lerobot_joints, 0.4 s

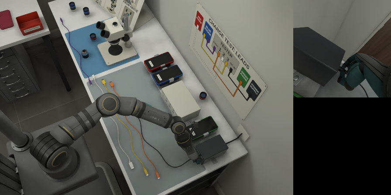R joints -25 89 -60 66 32 39 91, 599 -178 32, 24 -5 -97, -10 -99 3, 0, tips 11 34 88, 15 50 91, 5 38 52. Torso joints 586. Base. Camera 221 -449 1300, 22 45 -87, 90 -43 0
{"j1.pos": -25.0, "j2.pos": 88.5, "j3.pos": -60.1, "j4.pos": 66.2, "j5.pos": 32.3, "j6.pos": 38.7, "j7.pos": 91.4, "grip.pos": 0, "thumb_x.pos": 11.4, "thumb_y.pos": 34.0, "thumb_z.pos": 87.9, "index_x.pos": 15.2, "index_y.pos": 49.6, "index_z.pos": 91.2, "middle_x.pos": 5.5, "middle_y.pos": 38.0, "middle_z.pos": 52.4, "t1.pos": 585.8, "forward.pos": 0.0, "left.pos": 0.0, "turn_left.pos": 0.0}

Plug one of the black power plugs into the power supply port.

{"j1.pos": -24.2, "j2.pos": 89.3, "j3.pos": -60.7, "j4.pos": 62.8, "j5.pos": 31.9, "j6.pos": 40.2, "j7.pos": 92.3, "grip.pos": 0, "thumb_x.pos": 20.1, "thumb_y.pos": 56.9, "thumb_z.pos": 70.1, "index_x.pos": 22.4, "index_y.pos": 23.2, "index_z.pos": 68.1, "middle_x.pos": 5.5, "middle_y.pos": 37.5, "middle_z.pos": 52.6, "t1.pos": 585.9, "forward.pos": 0.3, "left.pos": -0.1, "turn_left.pos": 0.0}
